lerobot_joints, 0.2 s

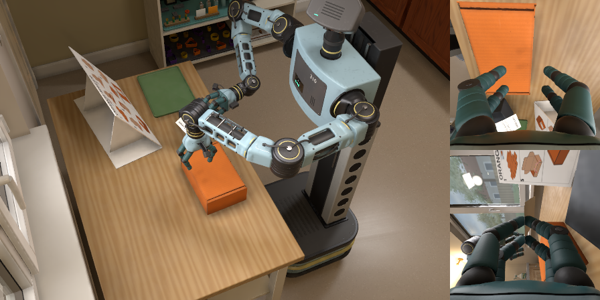R joints 42 76 -101 138 -68 -64 -62, 422 -183 147, 96 27 -1, -1 0 -100, 0, tips 19 -6 130, 19 5 131, -19 6 130, -19 -6 130. L joints 88 14 -83 72 86 -95 -119, 530 29 167, 0 0 -100, 100 5 0, 57, tips 19 36 131, 19 -37 131, -19 -37 131, -19 38 131. Torso joints 664. Base. Camera 868 1011 1477, -26 -58 -77, -92 39 1
{"right_j1.pos": 42.5, "right_j2.pos": 76.0, "right_j3.pos": -101.3, "right_j4.pos": 138.1, "right_j5.pos": -67.8, "right_j6.pos": -63.8, "right_j7.pos": -61.9, "right_grip.pos": 0, "right_thumb_x.pos": 18.5, "right_thumb_y.pos": -5.8, "right_thumb_z.pos": 130.2, "right_index_x.pos": 18.6, "right_index_y.pos": 5.4, "right_index_z.pos": 130.6, "right_middle_x.pos": -18.6, "right_middle_y.pos": 5.8, "right_middle_z.pos": 129.9, "right_ring_x.pos": -18.6, "right_ring_y.pos": -5.7, "right_ring_z.pos": 130.1, "left_j1.pos": 87.5, "left_j2.pos": 13.7, "left_j3.pos": -83.2, "left_j4.pos": 72.1, "left_j5.pos": 85.7, "left_j6.pos": -94.8, "left_j7.pos": -118.8, "left_grip.pos": 51, "left_thumb_x.pos": 18.6, "left_thumb_y.pos": 36.3, "left_thumb_z.pos": 130.9, "left_index_x.pos": 18.6, "left_index_y.pos": -36.8, "left_index_z.pos": 130.8, "left_middle_x.pos": -18.6, "left_middle_y.pos": -36.5, "left_middle_z.pos": 130.7, "left_ring_x.pos": -18.6, "left_ring_y.pos": 37.5, "left_ring_z.pos": 130.8, "t1.pos": 663.9, "forward.pos": 0.0, "left.pos": 0.0, "turn_left.pos": 0.0}

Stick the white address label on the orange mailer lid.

{"right_j1.pos": 45.1, "right_j2.pos": 58.9, "right_j3.pos": -99.8, "right_j4.pos": 138.2, "right_j5.pos": -50.9, "right_j6.pos": -74.6, "right_j7.pos": -78.7, "right_grip.pos": 0, "right_thumb_x.pos": 18.5, "right_thumb_y.pos": 4.1, "right_thumb_z.pos": 125.6, "right_index_x.pos": 18.6, "right_index_y.pos": -9.2, "right_index_z.pos": 122.7, "right_middle_x.pos": -18.6, "right_middle_y.pos": -7.0, "right_middle_z.pos": 123.2, "right_ring_x.pos": -18.6, "right_ring_y.pos": 7.3, "right_ring_z.pos": 123.3, "left_j1.pos": 87.5, "left_j2.pos": 13.7, "left_j3.pos": -83.2, "left_j4.pos": 72.2, "left_j5.pos": 85.7, "left_j6.pos": -94.8, "left_j7.pos": -118.8, "left_grip.pos": 43, "left_thumb_x.pos": 18.6, "left_thumb_y.pos": 31.3, "left_thumb_z.pos": 130.9, "left_index_x.pos": 18.6, "left_index_y.pos": -31.8, "left_index_z.pos": 130.8, "left_middle_x.pos": -18.6, "left_middle_y.pos": -31.5, "left_middle_z.pos": 130.7, "left_ring_x.pos": -18.6, "left_ring_y.pos": 32.5, "left_ring_z.pos": 130.9, "t1.pos": 664.2, "forward.pos": 0.0, "left.pos": 0.1, "turn_left.pos": 0.0}
